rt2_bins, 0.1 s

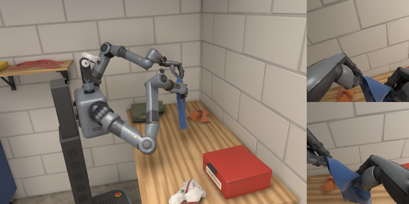R 566 -213 346, 38 58 -72, 85 -53 2, 0, tips 16 36 125, 24 53 126, 6 52 126, -13 49 121. L 601 -138 423, 20 -41 -89, -97 6 -25, 0, tips 15 -37 124, 24 -51 125, 6 -52 126, -13 -47 121. Base. Camera -79 -1425 844, 33 87 -37, 92 -38 -6

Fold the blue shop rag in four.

0 126 136 129 124 127 136 255 128 128 128 128 128 128 128 128 128 128 128 128 124 139 127 128 130 124 255 128 128 128 128 128 128 128 128 128 128 128 128 128 128 128
